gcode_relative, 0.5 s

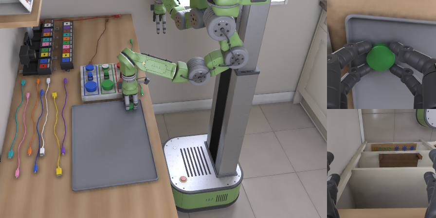R 187 -543 16, 0 0 -100, 0 100 0, 126, tips 18 -74 147, 18 74 147, -18 74 147, -18 -74 147. L 441 166 19, 0 0 -100, -7 100 0, 24, tips 18 18 147, 18 -22 147, -18 -22 147, -18 21 147. Base. Camera 551 1483 1157, -15 -74 -66, -98 17 3

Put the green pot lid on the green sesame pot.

T2 G91 G1 X1.1 Y-2.2 Z33.7 A0.0 B0.0 C-0.2 S3.8
T2 M100 (thumb) 0.1 -22.3 -10.8
T2 M100 (index) 0.0 29.1 -15.6
T2 M100 (middle) 0.0 32.2 -15.9
T2 M100 (ring) 0.0 -28.6 -15.2
